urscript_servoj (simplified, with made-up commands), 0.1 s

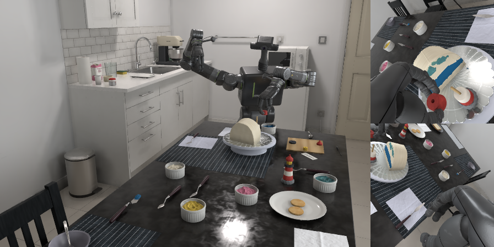R joints 49 118 7 101 119 -90 12, 333 -449 394, 0 0 -100, 100 1 0, 27, tips 15 26 125, 24 68 125, 6 68 125, -10 40 66, -21 39 59. L joints 114 -2 -83 49 97 -66 -5, 636 -124 203, 0 1 -100, -56 83 1, 24, tips 15 -27 124, 24 -65 125, 6 -66 125, -10 -42 57, -22 -42 52. Torso joints 148. Base. Camera 2330 -579 664, -96 2 -29, 2 100 -2
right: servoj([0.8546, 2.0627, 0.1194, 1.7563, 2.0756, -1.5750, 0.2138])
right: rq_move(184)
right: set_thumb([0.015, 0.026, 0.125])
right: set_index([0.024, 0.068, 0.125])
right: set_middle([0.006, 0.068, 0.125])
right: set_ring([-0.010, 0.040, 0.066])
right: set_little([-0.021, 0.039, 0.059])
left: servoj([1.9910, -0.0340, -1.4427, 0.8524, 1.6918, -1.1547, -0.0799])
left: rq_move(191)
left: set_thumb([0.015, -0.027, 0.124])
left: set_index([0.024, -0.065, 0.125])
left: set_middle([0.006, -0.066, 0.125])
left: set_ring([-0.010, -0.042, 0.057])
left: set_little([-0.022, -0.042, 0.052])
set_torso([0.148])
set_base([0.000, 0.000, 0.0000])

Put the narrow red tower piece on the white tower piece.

right: servoj([0.8512, 2.0649, 0.1222, 1.7567, 2.0771, -1.5733, 0.2154])
right: rq_move(183)
right: set_thumb([0.015, 0.025, 0.125])
right: set_middle([0.006, 0.067, 0.125])
right: set_ring([-0.010, 0.040, 0.065])
left: servoj([2.0194, -0.0887, -1.4570, 0.8623, 1.6473, -1.1425, 0.0592])
left: rq_move(231)
left: set_thumb([0.016, -0.034, 0.122])
left: set_index([0.023, -0.061, 0.124])
left: set_middle([0.006, -0.062, 0.123])
left: set_ring([-0.010, -0.043, 0.057])
left: set_little([-0.021, -0.041, 0.052])
set_base([0.000, 0.000, 0.0001])
